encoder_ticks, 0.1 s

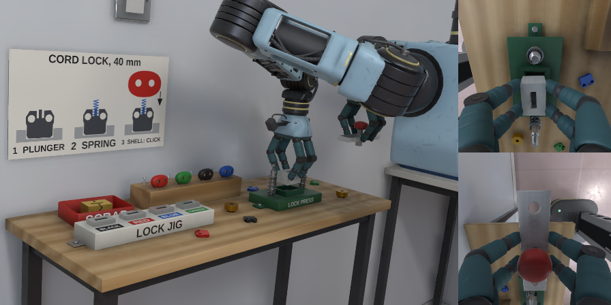R joints 110 58 -99 129 -77 89 70, 365 -178 146, 0 0 -100, -100 0 0, 29, tips 19 -23 130, 19 23 131, -19 23 131, -19 -23 131. L joints 113 34 -116 120 -79 70 80, 376 88 74, 0 0 -100, 100 -1 0, 25, tips 18 19 130, 19 -23 131, -19 -21 130, -19 20 130. Torso joints 643. Base. Camera -417 1114 360, 68 -71 -19, -71 -70 9
3297,2708,918,3512,1169,3065,2842,29,19,-23,130,19,23,131,-19,23,131,-19,-23,131,3331,2433,732,3417,1146,2847,2956,25,18,19,130,19,-23,131,-19,-21,130,-19,20,130,643,0,0,2048

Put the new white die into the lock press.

3298,2708,919,3512,1170,3066,2842,14,19,0,121,19,-15,110,-19,-15,110,-19,15,110,3323,2433,725,3414,1136,2841,2942,10,18,-4,119,19,15,110,-19,13,112,-19,-13,112,643,0,0,2048
